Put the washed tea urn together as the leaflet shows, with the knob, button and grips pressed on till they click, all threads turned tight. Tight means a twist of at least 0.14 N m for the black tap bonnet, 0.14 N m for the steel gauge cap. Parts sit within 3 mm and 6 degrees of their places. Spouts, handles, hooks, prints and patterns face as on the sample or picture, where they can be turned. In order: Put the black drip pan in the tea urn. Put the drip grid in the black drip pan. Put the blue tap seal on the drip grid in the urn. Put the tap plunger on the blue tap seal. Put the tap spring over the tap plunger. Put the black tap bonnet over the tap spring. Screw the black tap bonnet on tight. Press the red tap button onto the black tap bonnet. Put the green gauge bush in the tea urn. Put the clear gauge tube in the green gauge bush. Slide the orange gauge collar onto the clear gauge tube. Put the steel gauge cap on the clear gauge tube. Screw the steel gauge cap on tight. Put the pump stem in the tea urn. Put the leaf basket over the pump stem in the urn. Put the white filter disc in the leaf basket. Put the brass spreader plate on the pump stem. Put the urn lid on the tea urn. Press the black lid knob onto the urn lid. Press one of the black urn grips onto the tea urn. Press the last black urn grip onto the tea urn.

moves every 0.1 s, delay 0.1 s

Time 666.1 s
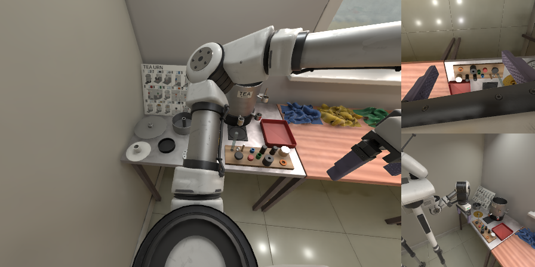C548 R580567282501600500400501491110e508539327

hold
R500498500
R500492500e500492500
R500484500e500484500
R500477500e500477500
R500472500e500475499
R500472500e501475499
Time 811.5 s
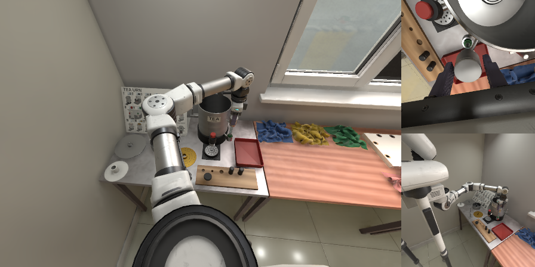C548 R542630387500600501515499599049e471572331

hold
R500500500
R500500500500500500495
hold
R500500500500500500495
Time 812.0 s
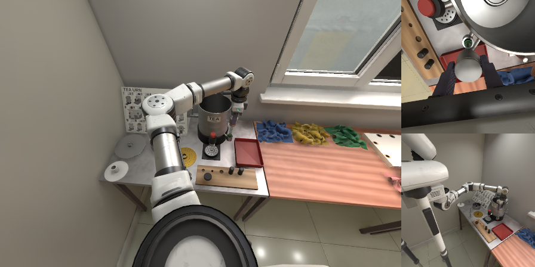C548 R542630387500600501514499599041e471572331

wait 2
R500500500500513500500
R500500500500528500500
R500500500500543500500
R500500501500551500500
R500500500500556500500
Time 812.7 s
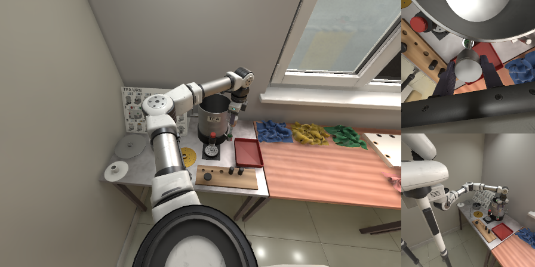C548 R542630387500600501553499585041e471572331

R500500500500557500500
R500500500500558500500
R500500500500558500500
R501500500500558500500
R501500500500557500500
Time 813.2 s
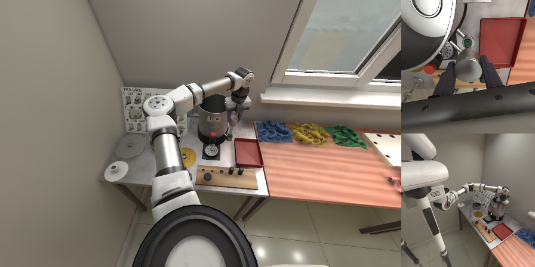C548 R542630387500600500600500503041e472573332

R500500500500558500500
R500500500500558500500
R500500500500558500500
R500500500500557500500
R500500500500557500500
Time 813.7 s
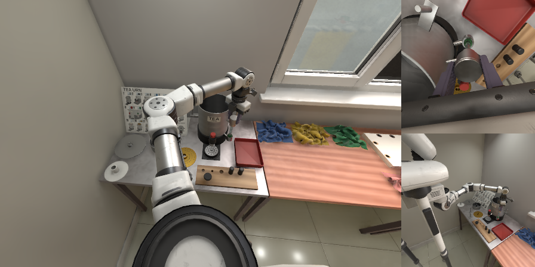C548 R543630387500600500557500418041e472574332

R500500500500558500500
R500500500500558500500
R500500500500558500500e500504500
R500500500500557500500
R500500500500557500500
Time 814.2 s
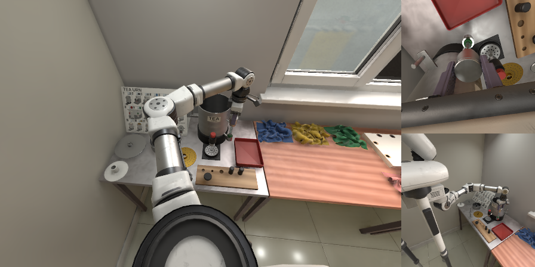C548 R543630387500600500463500407041e472574332

R500500500500558500500
R500500500500558500500
R500500500500558500500
R499500500500556500500
R500500500500549500500
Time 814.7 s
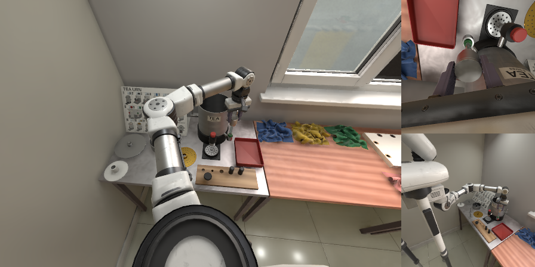C548 R543630387500600501402500480041e472575332

R500500500500539500500
R500500500500523500500
hold
hold
hold
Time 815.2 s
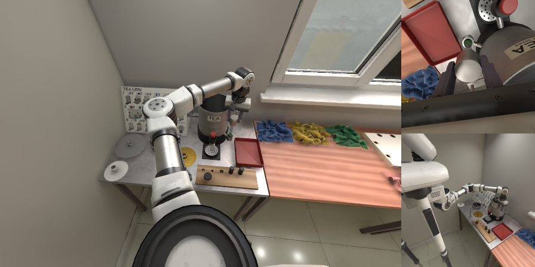C548 R542630387500600501403500525041e471575332

R500500500500499500510
R500500500500496500508
R500500500500485500500
R500500500500472500500
R500500500500458500500
R501500500500449500500e500503500
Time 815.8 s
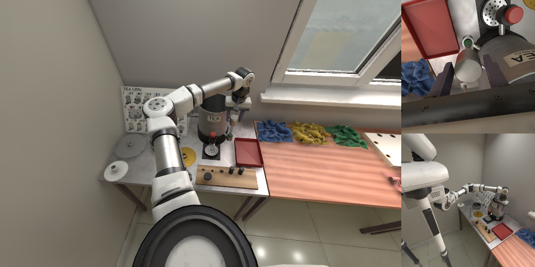C548 R542630387500600501400500499049e471575332

R501500500500444500500
R501500500500443500500
R500500501500442500500
R500500501500442500500
R500500500500443500500
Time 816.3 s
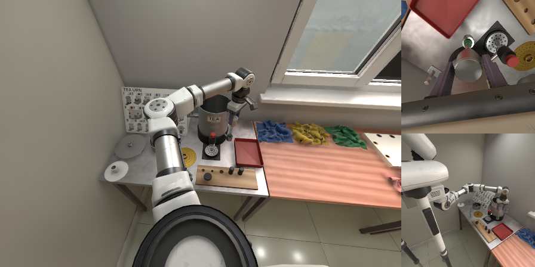C548 R543631387500600500444500417049e472576332

R500500500500443500500
R500500500500443500500
R500500501500442500500
R500500501500442500500
R500500500500442500500
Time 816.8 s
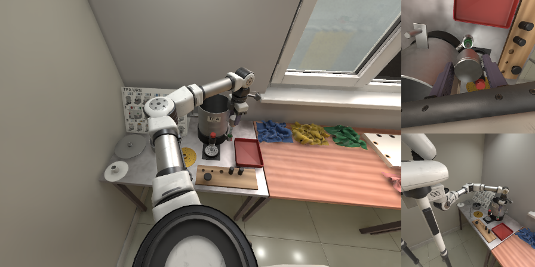C548 R543631387500600500538500407049e472575332

R500500500501443500500e498501499
R500500500501443500500
R499500500500443500500
R499499500500442500500
R499500500500442500500
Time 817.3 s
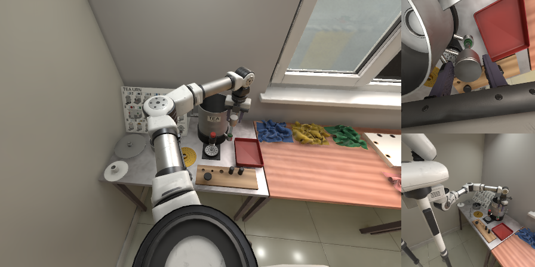C548 R542630387500600500598500480049e472574332

R500500500500443500500
R500500500500443500500
R500500500500443500500e500499500
R500500500500442500500
R499500500500444500500
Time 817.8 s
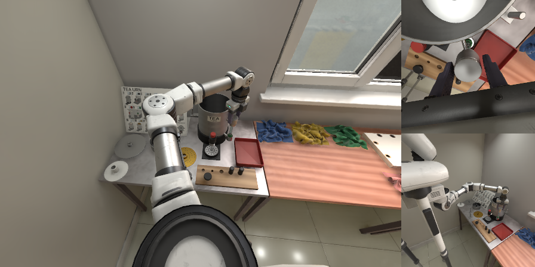C548 R542630387500600501571500571049e472572332

R499500500500451500500
R500500499500462500495
R500500500500478500500
R500500500500493500500
R500500500500500500495
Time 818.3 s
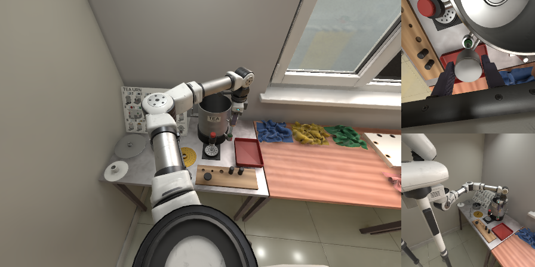C548 R542630387500600501513499599044e471571331

hold
R500500500500500500495
hold
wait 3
R500500500500514500500
R500500500500528500500
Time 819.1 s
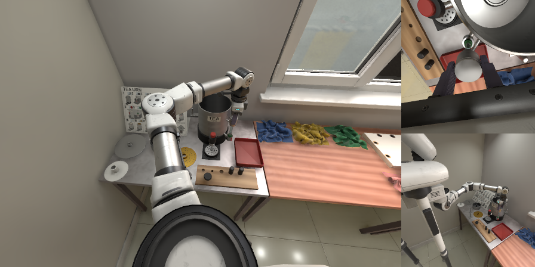C548 R542630387500600501514499599041e471571331

R500500500500543500500
R501500500500551500500
R501500500500556500500
R501500500500557500500
R501500500500558500500e501506501
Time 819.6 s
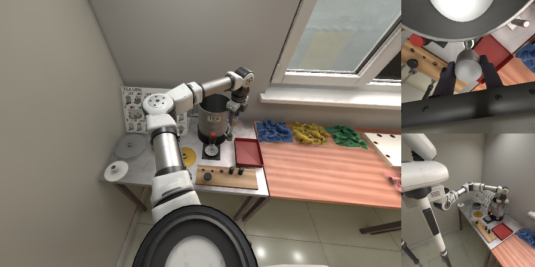C548 R542630387500600501575500566041e472572332

R500500500500558500500
R500500500500558500500
R500500500500557500500
R501500500500557500500
R501500500500558500500
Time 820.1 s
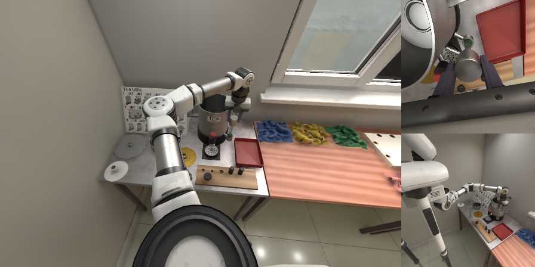C548 R542630387500600501596500473041e472574332

R500500500500558500500
R500500500500558500500
R500500499500557500500
R500500499500557500500
R500500500500557501500
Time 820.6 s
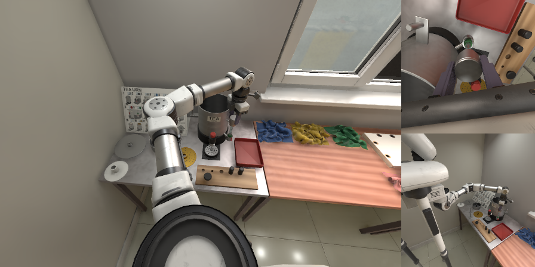C548 R543630387500600500531500405041e472574332

R500500500500558501500
R500500500500558500500
R500500500500558500500
R499500500500557500500
R499500500500557500500
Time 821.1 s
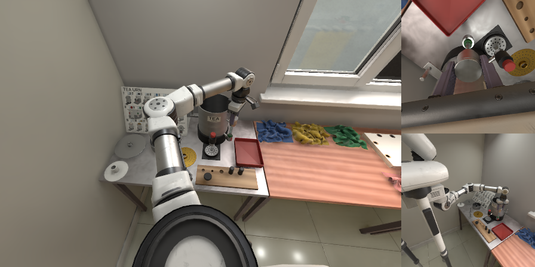C548 R543631387500600501437500422041e472575332

R499500500500558500500
R500500500500556500500
R500500500500549500500
R500500500500538500500
R500500500500523500500
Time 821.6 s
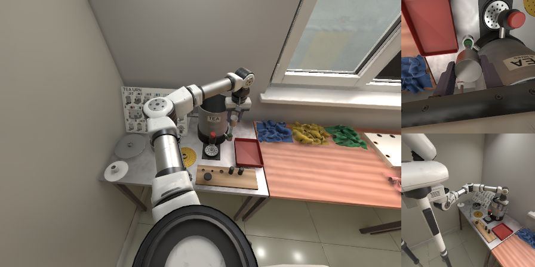C548 R543631387500600501400500505041e471575332

hold
hold
hold
R500500500500499500510
R500500500500496500508e500503500
R500500500500485500500e500503500
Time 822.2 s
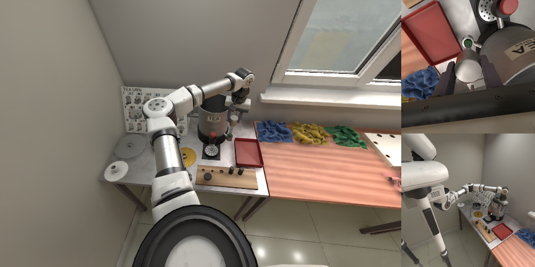C548 R542631387500600501403500525041e471575332

R500500500500472500500
R500499501500458500500
R501500500500449500500
R501500500500444500500
R501501500500443500500
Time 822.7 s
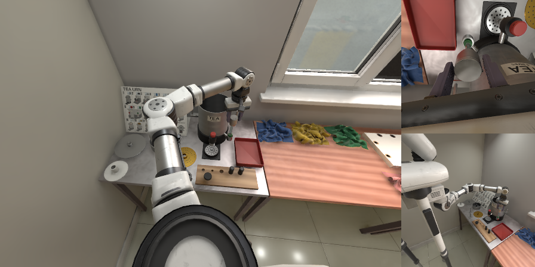C548 R543630387500600501404500472049e471575332

R500500500500443500500e500501500
R500500500500443500500
R500500500500443500500
R500501501500443500500
R500500501500443500500
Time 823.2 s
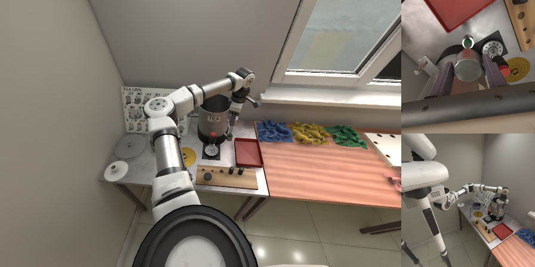C548 R543630387499600500469500405049e472575332

R500500501500443500500
R500499500500442500500e498501499
R500500500501442500500
R500500500501443500500
R500501501500443500500
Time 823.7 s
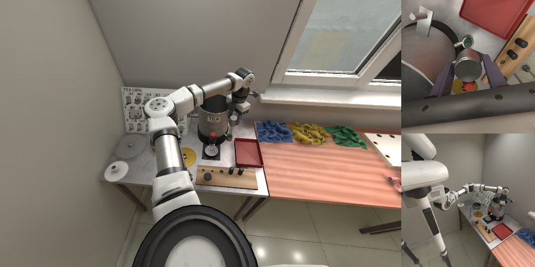C548 R543631387500600500563500422049e472575332

R500500501500443500500
R499500500500443500500
R499499500500443500500
R499500500500443500500
R500500500500442500500
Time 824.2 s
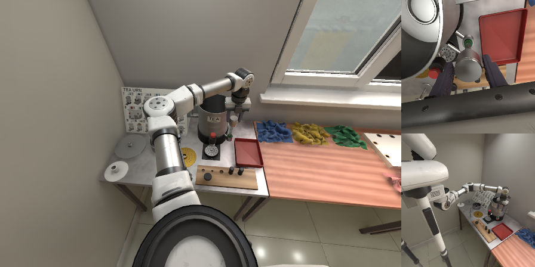C548 R542631387500600500600500508049e472574332

R500500499500442500500e498501499
R499500499500443500500
R499500500500445500500
R500500500500452500500
R500500500500462500495
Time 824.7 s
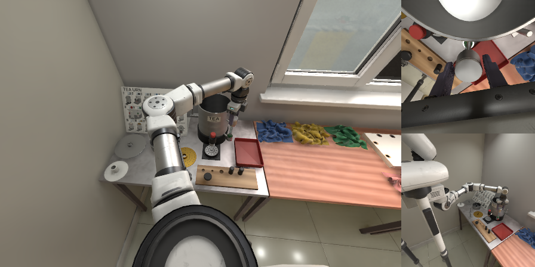C548 R542631387500600500549500587049e471573332

R500500500500478500500
R500500500500492500500
R500500500500500500500
hold
hold
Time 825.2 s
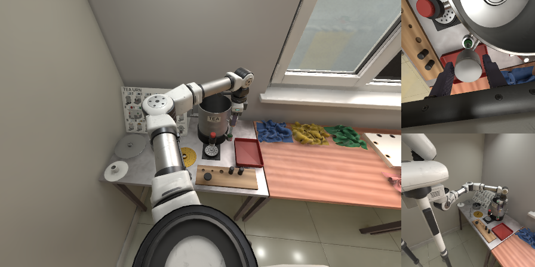C548 R542631387500600500516499599049e471572332

hold
R500500500500500500495
hold
R500500500500500500495
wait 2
R500500500500513500500
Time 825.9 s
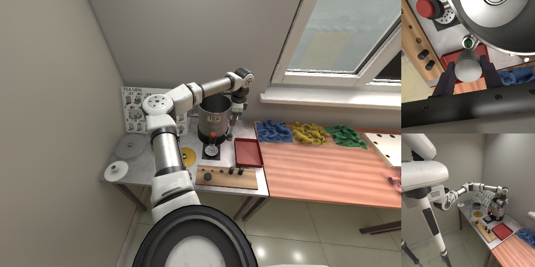C548 R542631387500600500516499599041e471572331

R500500500500528500500
R500500500500543500500
R501500500500551500500
R501500500500556500500
R501500500500557500500
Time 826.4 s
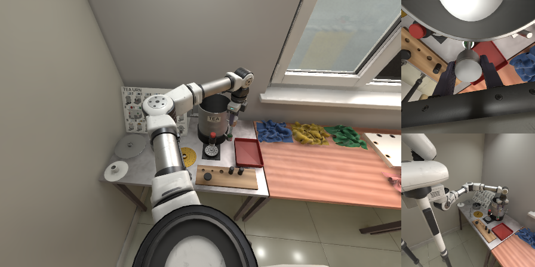C548 R542631387500600500563500578041e471573332

R501500500500557500500
R501500500500557500500
R501500500500557500500
R500500500500558500500
R500500500500558500500
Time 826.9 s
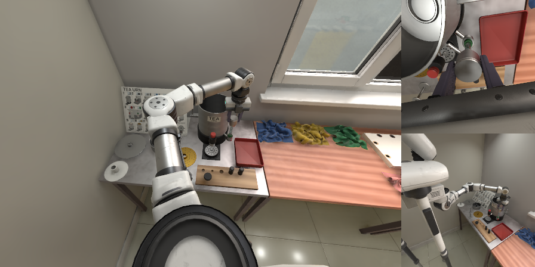C548 R543631387500600500600500492041e472573332

R500500500500557500500
R500500499500557500500e501505501
R500500499500557500500
R500500499500557500500
R500500499500557500500
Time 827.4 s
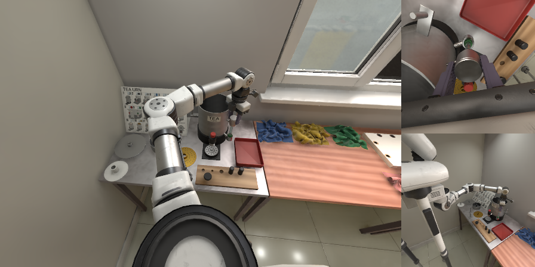C548 R543631387500600500548501412041e472575332

R500500500500558500500
R500500500500558500500
R500500500500557500500
R500500500500557500500
R499500500500557500500
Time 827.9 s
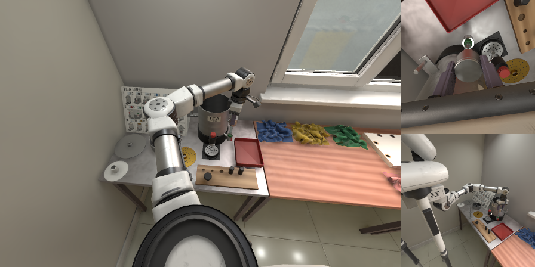C548 R543631387500600501454500411041e472575332

R499500500500558500500
R499500500500558500500
R500500500500556500500
R500500500500549500500
R500500499500540500500
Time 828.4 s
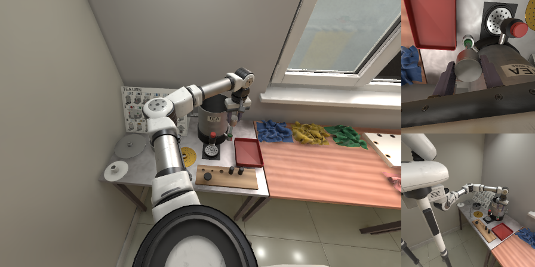C548 R542631387500600501401500488042e471575332

R500500500500524500500
R500500500
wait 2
R500500500500502500510
R500500500500502500509
hold
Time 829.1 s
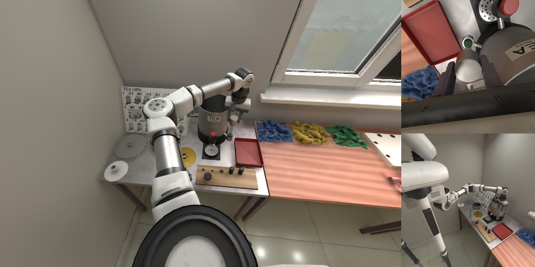C548 R542631387500600501403500524041e471575332

hold
hold
hold
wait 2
R500490500
R500481499500499500500
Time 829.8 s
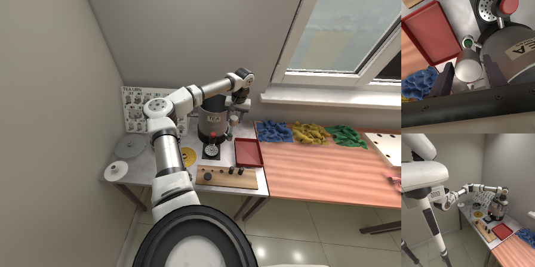C548 R542631387500600501403500525050e471575332

R498476494500496500500
R495480487499492500500
R487485481498487501500
R479490476497484501495e474498489
R470495472497482500500
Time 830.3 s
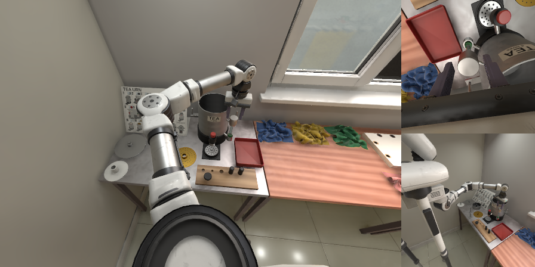C548 R540622382500600500401500516050e468570330

R463499470496481500500
R458503468496480500500
R455506468496479500495
R454509467496480499500
R452510468496480499495
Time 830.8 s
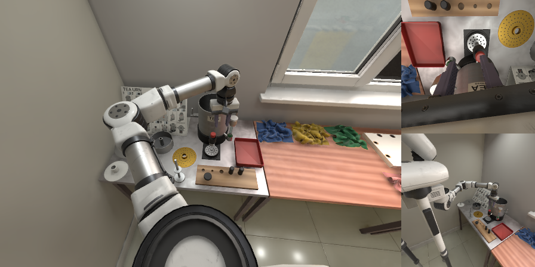C548 R522622367501600494402500482040e448572320

R452512468496480499500
R451513468496479499495
R452514469496480498500
R452514470496480498496
R455515471497480498500
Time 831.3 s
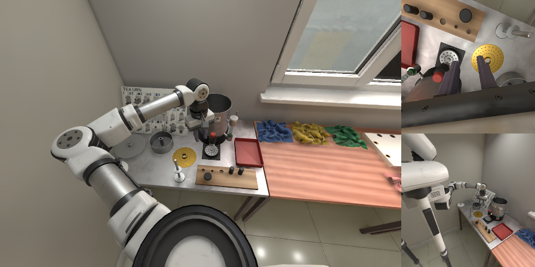C548 R498627351506599490414500449030e427576298

R457515472497480498500
R461515475497481498500
R466515479497483498500e484514457
R474514483498486498500e490514466
R480512487499489498500
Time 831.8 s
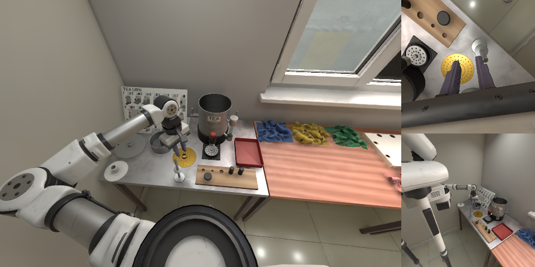C548 R478635338514598489435500424026e414582274

R489507493499494499500
hold
hold
hold
R500500500
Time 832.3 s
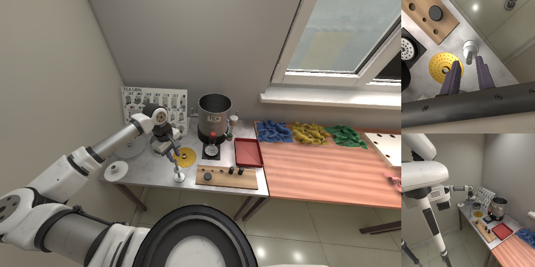C548 R473638334517598489443500418026e412585266

R500504500
R500510500
R499516500
R499519500
R500519500
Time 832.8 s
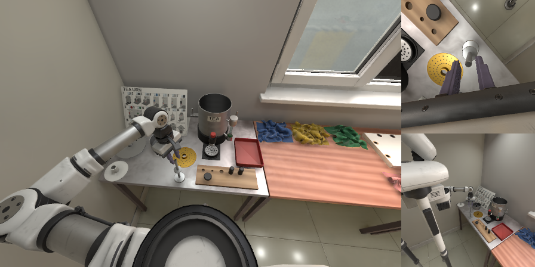C548 R472643334517598488443500418026e413587266

R500516500
R500512499500500500495
R500506500
R500502500
R500500500500500500495
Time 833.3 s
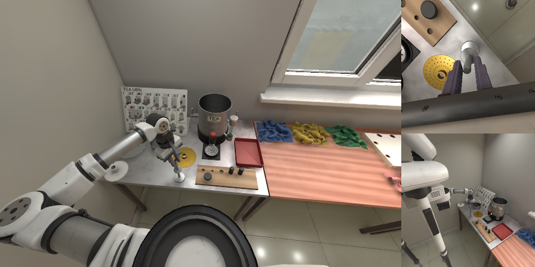C548 R472649334517598489443500418021e413590266

R500500500
R500500500500500500495
hold
R500500500500500500497
hold
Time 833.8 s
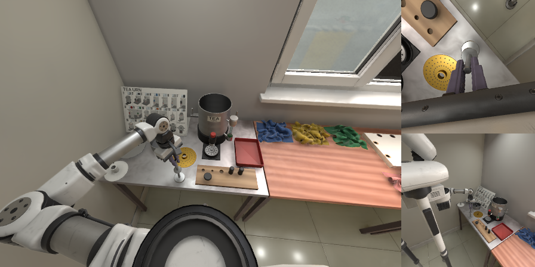C548 R472649334517598489443500418012e413590266

R500500500500500501497
hold
R500500500500500500500
R500500500500500500497
R500496500
R500487500
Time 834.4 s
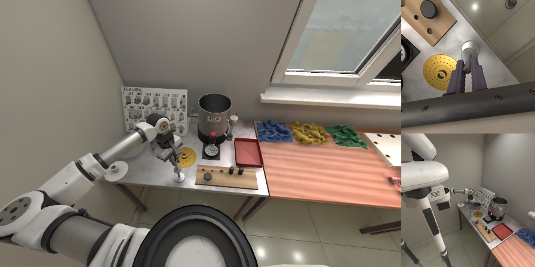C548 R472649334517598489443500418011e413590266

R502477502500499500500
R505469506500497500500
R509463511500495500500
R512458516500494499500
R516455520500492499500
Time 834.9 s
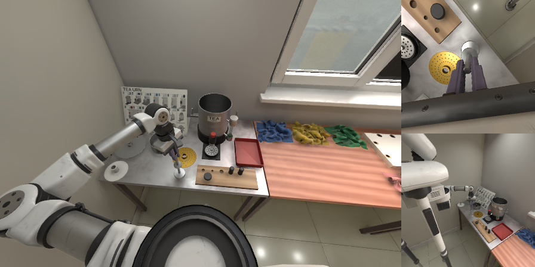C548 R474637336517598489446500416011e413584269

R517454523500491500500
R519453526500489500500
R520453527500489500500
R521453529500487499500
R521454531500487499500
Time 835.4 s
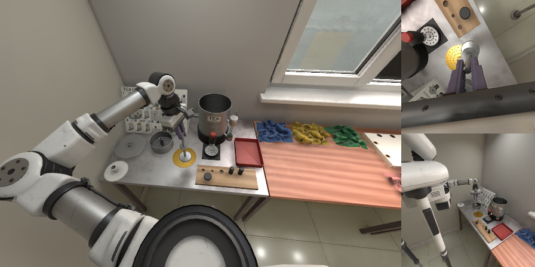C548 R483614348519598492461500408011e418571282

R522456533500486500500
R522458534500485500500
R523460536501484500500
R523462539501484500500
R524465541501484500500
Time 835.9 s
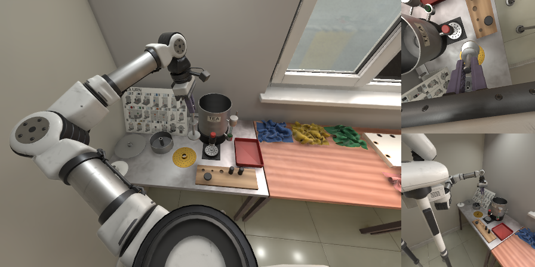C548 R494592364521598497485500401011e429557297

R525469544500483500500
R525475546500483500500
R526480547501483501500
R525488548501483501500
R525496548501484501500
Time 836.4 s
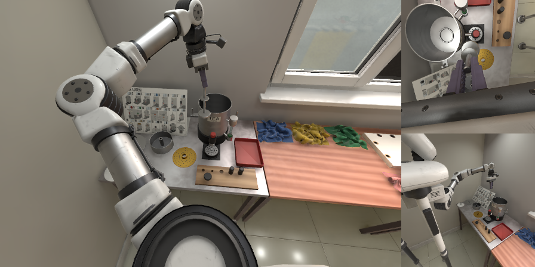C548 R506578386521598503513500401011e448547312

R523508546500485500500
R522518543501486500500
R519528538501488500500
R515535532501490500500
R509542522500493500500
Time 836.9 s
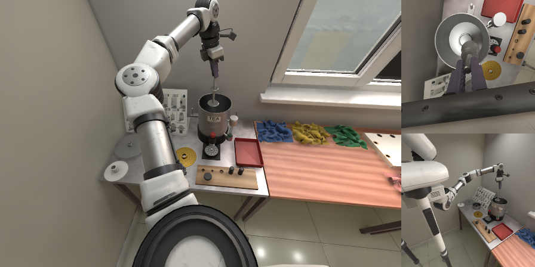C548 R517582408520598508537500407011e469549325

R504546511
R500548503
R499548500
R499546499
R500543500
